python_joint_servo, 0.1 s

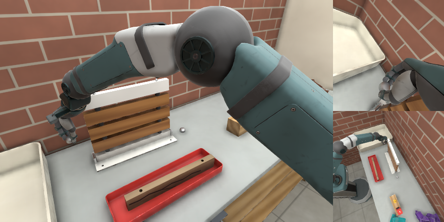R joints -29 47 67 27 0, 692 373 170, 3 2 -100, 87 49 3, 21, tips 15 27 124, 23 63 125, 6 63 125. Torso joints 616. Base. Camera 105 299 527, 79 -39 -48, -46 -89 -3
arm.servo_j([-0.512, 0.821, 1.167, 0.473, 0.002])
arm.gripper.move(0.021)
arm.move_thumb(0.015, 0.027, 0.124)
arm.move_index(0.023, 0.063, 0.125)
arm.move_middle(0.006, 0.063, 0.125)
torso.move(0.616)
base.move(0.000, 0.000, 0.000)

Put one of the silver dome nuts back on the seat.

arm.servo_j([-0.503, 0.765, 1.101, 0.596, 0.002])
arm.gripper.move(0.006)
arm.move_thumb(0.015, 0.038, 0.122)
arm.move_index(0.022, 0.057, 0.124)
arm.move_middle(0.006, 0.056, 0.123)
